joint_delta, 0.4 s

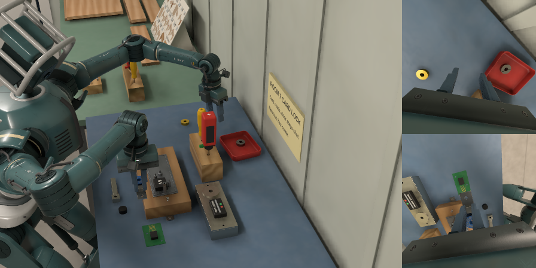R joints 119 50 -102 120 -69 90 -38, 368 -180 997, 0 0 -100, -96 -28 0, 13. L joints 99 49 -101 76 -85 83 -113, 564 332 914, 9 -2 -100, 65 -76 7, 48. Torso joints 322. Base. Camera 622 -1318 1932, -6 83 -55, 100 5 -2

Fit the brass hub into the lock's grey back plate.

R500500500500500500500487 L515599498617494534813500 B500500500
